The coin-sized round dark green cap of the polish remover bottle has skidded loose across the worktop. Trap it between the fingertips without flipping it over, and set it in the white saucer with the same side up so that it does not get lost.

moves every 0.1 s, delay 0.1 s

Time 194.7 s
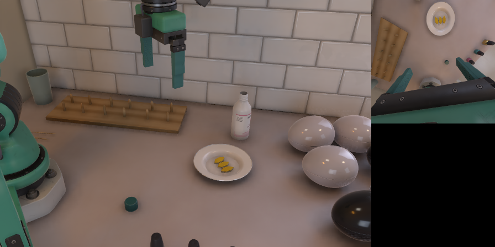C532 R488572408500600500554500416110

hold
R497504495500501500500
R492511487500504501487
R486521475500507501500
R481531466500510502486
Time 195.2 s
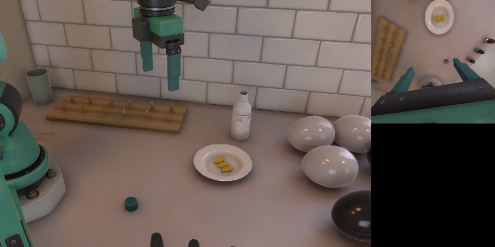C532 R487574406500600500551500414097

R478539460500512502500
R476545459500513502486
R477549460500513502500
R478553463500513502486
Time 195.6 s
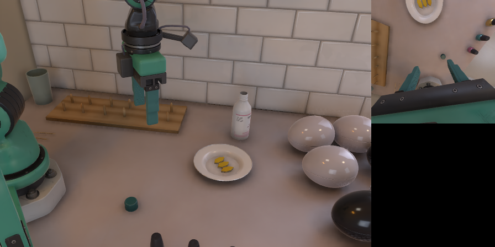C532 R479587392497600500539501408069

R481556468500512502500
R483560473500511503497
R487558480500508502500
R491554486500505502500
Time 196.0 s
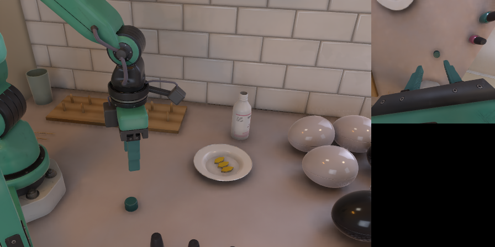C532 R473607381494600501526502403052

R494544492500503501500
R497533497
R499520499
R500510500
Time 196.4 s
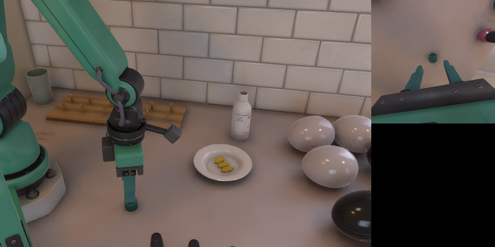C532 R471622378493600501522503402052

hold
hold
hold
R500507501
R500514501
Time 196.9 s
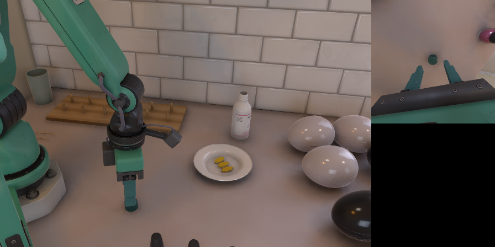C532 R471623378493600501522502402052

R500518501
R501517501
R501513500
R500509500
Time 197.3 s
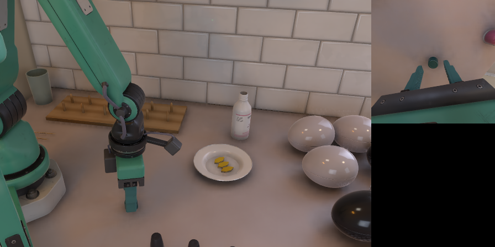C532 R471628379493600501522502402052

R500505500
hold
hold
R500500500500499500470
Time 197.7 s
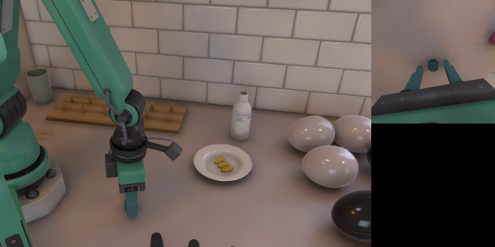C532 R471631379493600501522502402052

hold
hold
hold
hold
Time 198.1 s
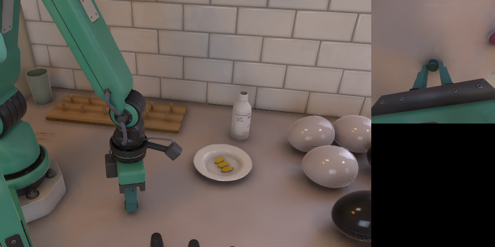C532 R471631379493600501523503403027

hold
R500500500500500500493
R500500500500500500504
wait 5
R502492501
R504484504
R512476509
R521473515
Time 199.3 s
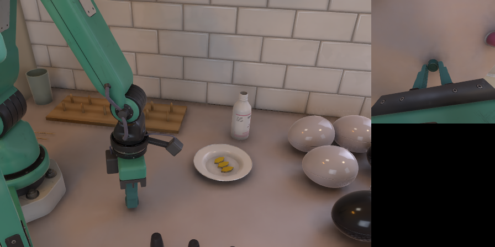C532 R472628379493600501523502403027

R532474522499500500500
R540477527
R545482531499501500500
R547487532499502500500
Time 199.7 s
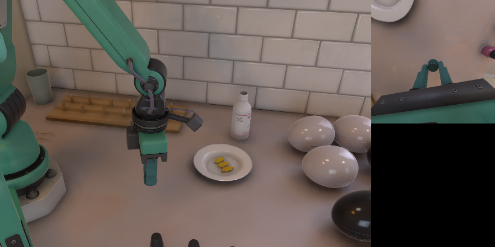C532 R483619387493600500523502403027

R548493533499503500500
R548498533499504499500
R548503534499505499500
R547507533499506499500
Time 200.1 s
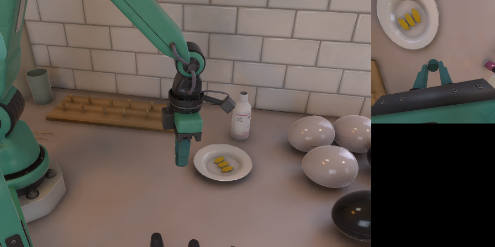C532 R500616399493600499519500402027

R541512528499506499500
R532516522500505499500
R520517514500504499500
R511515508
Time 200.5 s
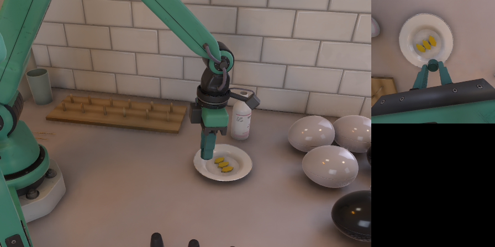C532 R513621408493600499513499401027

R505510503
R502505501500500500500
hold
hold
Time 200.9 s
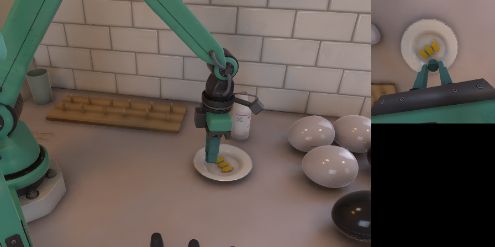C532 R515624410494600499511499401027

hold
R499505500
R498509500
R498511500
R499510500
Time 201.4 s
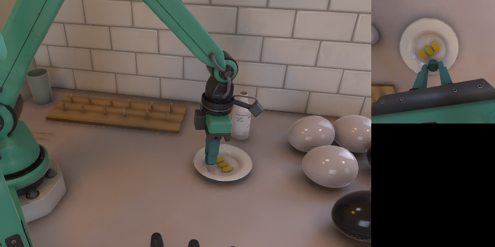C532 R515626410494600499511499401027

R500508500
R500507500
R501505500
R502504500
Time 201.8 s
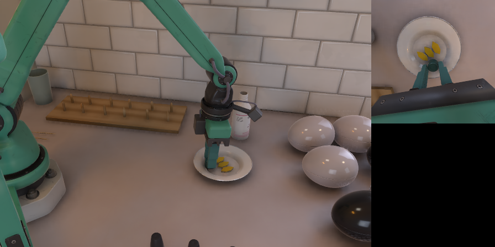C532 R515628410494600499511499401027

hold
R501503500
hold
hold
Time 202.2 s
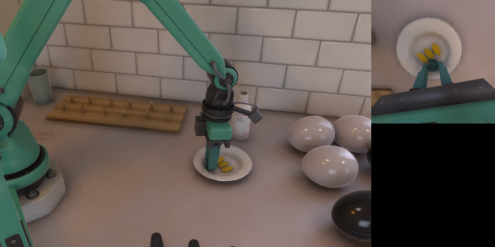C532 R515629410494600499511499401027

hold
R500501500500500500510
R500501500500500500507
hold
hold
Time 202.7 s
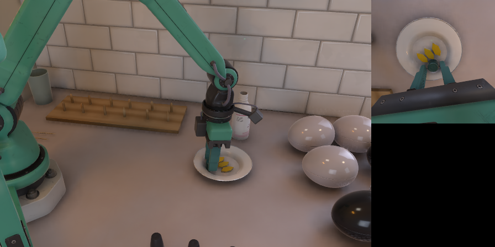C532 R515630410494600499511499401034

R500496500
R500489500
R500478500500500500525
R500467500
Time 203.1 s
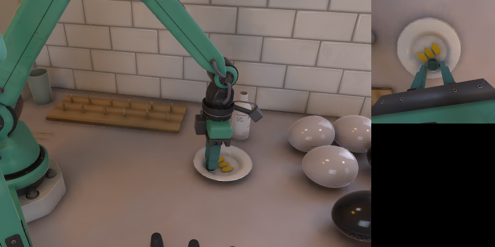C532 R515628410494600499511499401034

R501457500500500500540
R500452500500500500540
R500455500500500500537
R500463500
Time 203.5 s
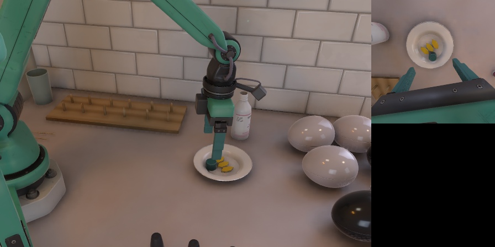C532 R515613410494600499511499401104

R500475500
hold
hold
hold
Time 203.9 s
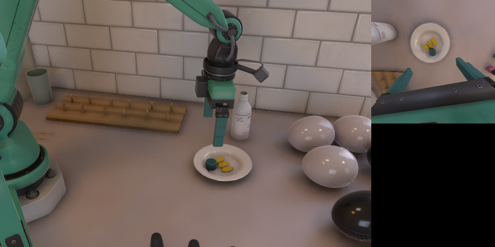C532 R515605410494600499511499401110

hold
hold
hold
hold
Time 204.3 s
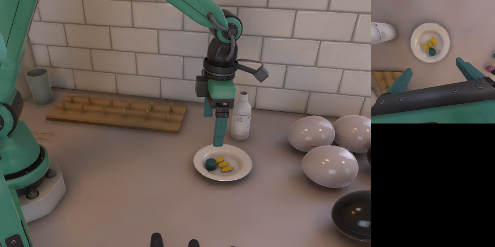C532 R515605410494600499511499401110

hold
hold
hold
hold
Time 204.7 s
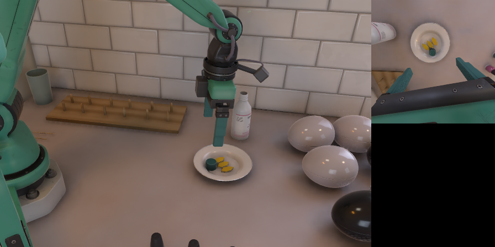C532 R515605410494600499511499401110

done
